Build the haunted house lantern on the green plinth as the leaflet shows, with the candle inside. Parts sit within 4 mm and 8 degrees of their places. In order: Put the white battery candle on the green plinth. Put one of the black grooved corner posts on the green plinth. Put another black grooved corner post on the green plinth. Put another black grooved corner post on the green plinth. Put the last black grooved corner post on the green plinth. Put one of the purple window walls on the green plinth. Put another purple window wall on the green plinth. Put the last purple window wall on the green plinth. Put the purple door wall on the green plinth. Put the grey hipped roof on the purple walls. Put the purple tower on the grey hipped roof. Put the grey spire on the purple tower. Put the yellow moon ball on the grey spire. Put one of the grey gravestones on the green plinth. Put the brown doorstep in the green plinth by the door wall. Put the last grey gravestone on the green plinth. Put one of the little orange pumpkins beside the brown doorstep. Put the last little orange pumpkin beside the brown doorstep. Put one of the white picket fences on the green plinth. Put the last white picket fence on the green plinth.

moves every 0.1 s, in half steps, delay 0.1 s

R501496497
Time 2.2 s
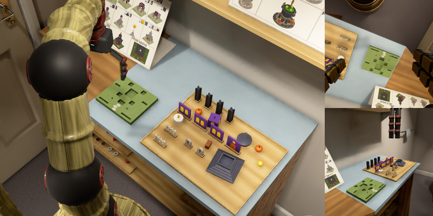C553 R453741468500600499405501530132e455632372

B496502500
B487506500
B474512500
B462518500
B455522500
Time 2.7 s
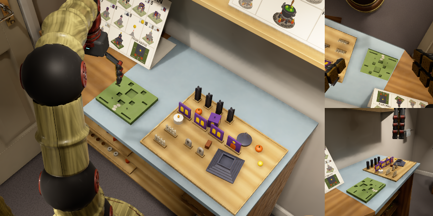C553 R449742463500600498405501530132e451632367

B452523500
R504500502 B454521500
R508502505 B461518500
B472514500
B485508500
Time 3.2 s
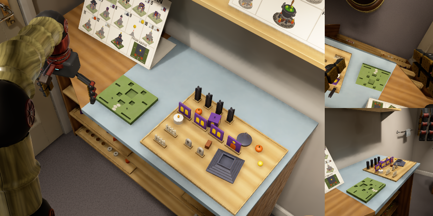C553 R431741444501600499405501530132e435632350

hold
hold
hold
hold
hold
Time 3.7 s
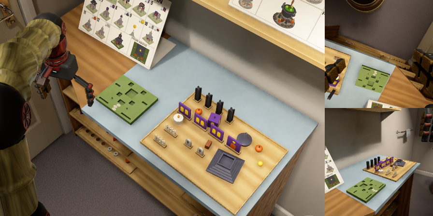C553 R430742444500600499405501530132e432632347

hold
hold
hold
R514506503500502500460
R529516508500502500460
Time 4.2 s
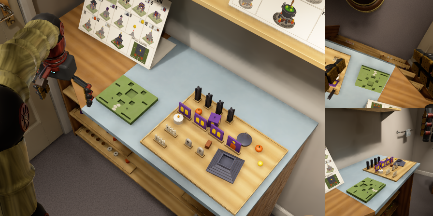C553 R430742443501600499405501530132e432632346

R549530518500504500460
R565540525500506500500
R579550531502506499500
R587556533502506499460
R590558533502508499460
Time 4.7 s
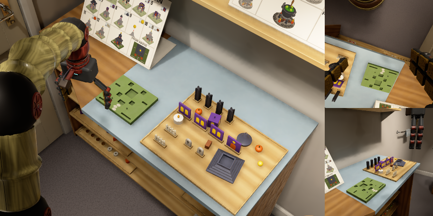C553 R445752449500600498406500534120e435634355

R590558533503508498460
R589556536502508496460
R590556533502508496460
R589558536502508499461
R590558533502508499500
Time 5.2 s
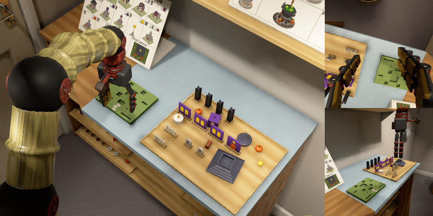C553 R467768459500600499409501541075e443641371

R591558535503508498500
R589558536502508496500
R588558534501508497500
R588556534502508499500
R589556536503506498500
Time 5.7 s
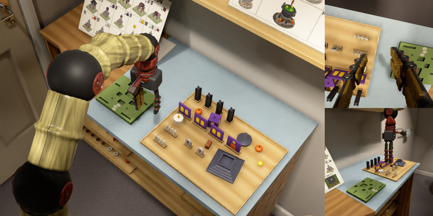C553 R490783468500600498412501547050e456653387

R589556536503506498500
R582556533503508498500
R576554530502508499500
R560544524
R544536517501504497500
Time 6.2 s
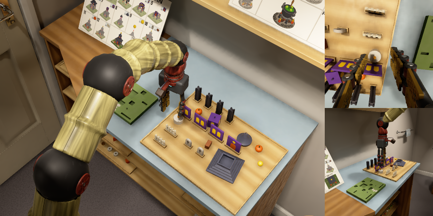C553 R511799477499600499415500553050e470668399

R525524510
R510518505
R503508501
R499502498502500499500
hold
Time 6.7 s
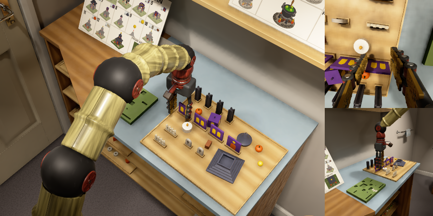C553 R517805479500600499416501554050e474675403

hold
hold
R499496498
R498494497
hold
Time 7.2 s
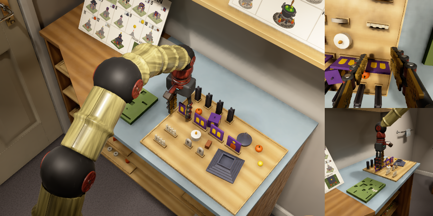C553 R516804479501600499416501554050e474675403

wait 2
R499496498
R501496497
R507496489
R516496476
R529494460
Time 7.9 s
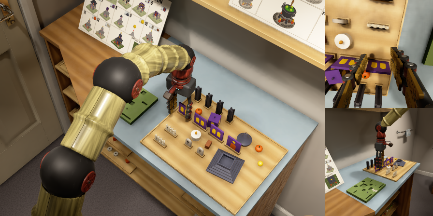C553 R517804478501600499416501554050e474674402

R541494448
R545494441
R545498441
R537496453
R527498464498500501500
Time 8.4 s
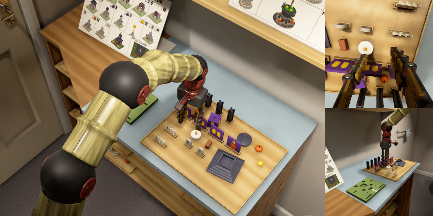C553 R525804467500600500416500554050e479671395

R516500476
R509500487
R503498493
hold
hold
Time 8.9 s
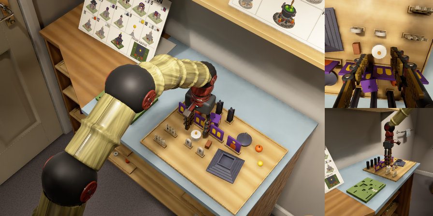C553 R531804460500600499416500554050e481670393

hold
R496506498
R494518499
R494530499
R497534499
R499530498
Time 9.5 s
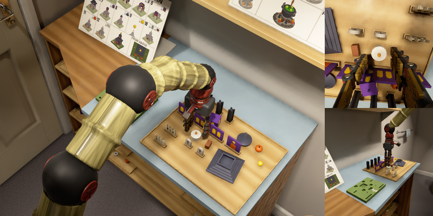C553 R531808460500600499416500554050e482672394

R499520498500500500482
R498510497
R496504498
hold
hold
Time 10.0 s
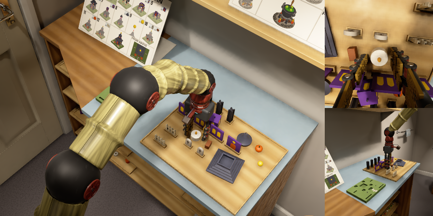C553 R531814460499600499416500554050e483675396

hold
hold
hold
hold
hold
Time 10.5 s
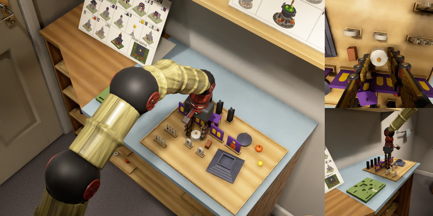C553 R531814460500600499416500554037e483676396

R496482500
R487466506500500500495
R472460520
R452468533500502500500
R433478552500506500500
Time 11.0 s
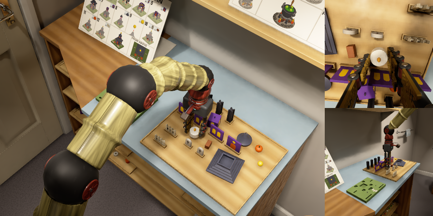C553 R528809462499600499416500554036e481673395

R419486563500506500500
R411494568500506500500
R410494571503506501500
R412492570503506501500
R412494567501506502500
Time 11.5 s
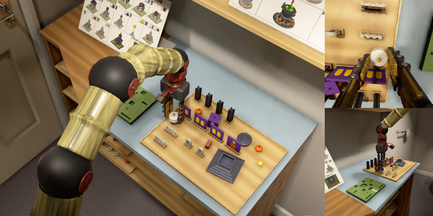C553 R509806478500600499419501558036e470674403

R411494568501506502500
R412496570501506502500
R412494570503506501500
R412496567503506501500
R419496563503506501500
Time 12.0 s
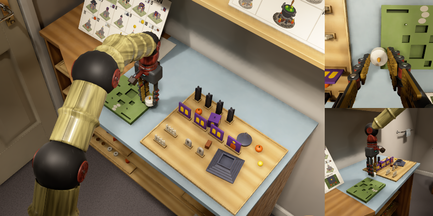C553 R486806497500600499422501563036e459679413

R431496555501506502500
R447502540501504502500
R463506528
R478508514
R490508506501502502500
